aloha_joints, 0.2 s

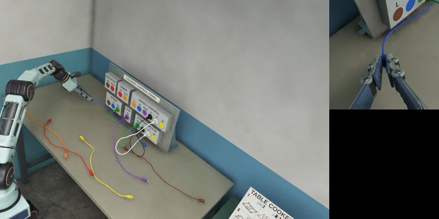R joints -45 49 -7 57 -42 64 86, 681 327 77, 62 -35 -70, -49 -87 0, 10. Torso joints 150. Base. Camera -176 -845 1072, 68 47 -57, 66 -72 20
[-0.789, 0.857, -0.130, 0.990, -0.725, 1.114, 1.497, 0.07, 0.150, 0.000, 0.000, 0.000]

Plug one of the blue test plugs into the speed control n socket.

[-0.869, 0.764, -0.132, 1.105, -0.740, 1.121, 1.536, 0.00, 0.150, 0.000, 0.000, 0.000]
